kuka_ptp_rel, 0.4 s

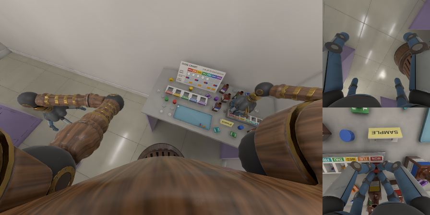R joints 89 98 -133 112 80 -48 6, 410 -610 58, -1 0 -100, 95 30 -1, 17, tips 0 -18 178, 18 0 178, -1 19 178, -19 0 178. L joints -7 48 87 105 -49 -102 42, 437 651 72, 0 0 -100, 69 -73 0, 195, tips 0 110 179, 110 0 179, 0 -110 179, -110 0 179. Torso joints 415. Camera 98 -7 839, 44 -3 -90, -8 -100 0

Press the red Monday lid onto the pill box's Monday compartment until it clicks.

R: PTP_REL {A1 -0.51, A2 -1.15, A3 -0.51, A4 -0.90, A5 -0.79, A6 0.16, A7 -0.69}
R: GRIP(2.3)
